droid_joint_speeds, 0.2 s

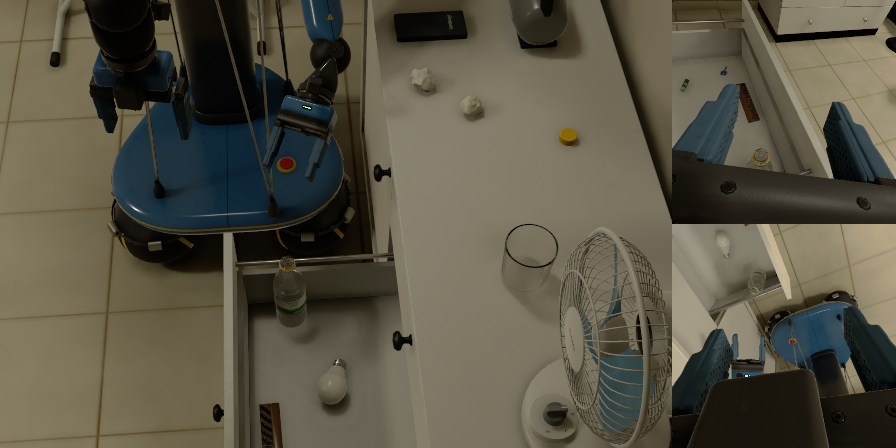R joints -17 57 57 0 -114 29, 679 -27 1126, 0 0 -100, -19 -98 0, 94. L joints 8 -10 68 -80 30 -115, 489 159 773, 84 -39 -38, -42 -91 0, 70. Torso joints 757. Camera 1577 177 2143, -57 3 -82, 7 100 -1

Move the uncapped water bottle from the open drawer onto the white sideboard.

[0.00, 0.00, 0.00, 0.00, -0.01, 0.00, 0.00, 0.01, -0.01, 0.04, -0.05, 0.00, 0.05, 0.26, -0.090]
